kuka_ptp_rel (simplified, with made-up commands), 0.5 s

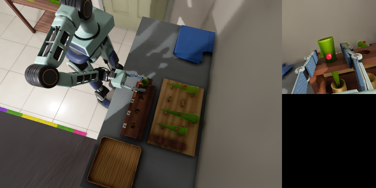R joints 78 89 19 130 97 80 -39, 442 -77 145, 97 23 12, 23 -97 0, 62. Torso joints 443. Base. Camera 578 -415 950, -14 32 -94, 87 49 4

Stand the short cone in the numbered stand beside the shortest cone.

PTP_REL {A1 1.29, A2 -9.43, A3 3.13, A4 9.12, A5 4.18, A6 -1.24, A7 0.13}
